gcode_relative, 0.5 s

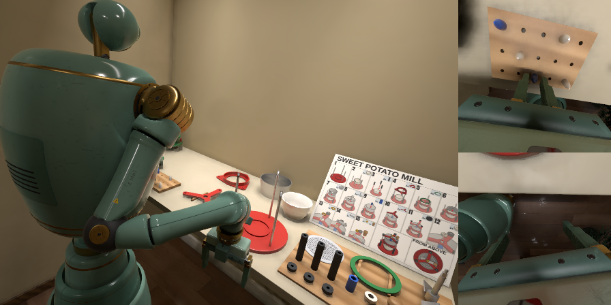R 60 -450 -1, 0 0 -100, 0 -100 0, 110. L 321 58 40, 0 0 -100, -28 -96 1, 24. Base. Camera -387 -610 508, 87 37 -32, 42 -90 11

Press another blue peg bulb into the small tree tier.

T2 G91 G1 X0.4 Y-0.5 Z-6.0 A0.0 B0.0 C0.0 S0.0
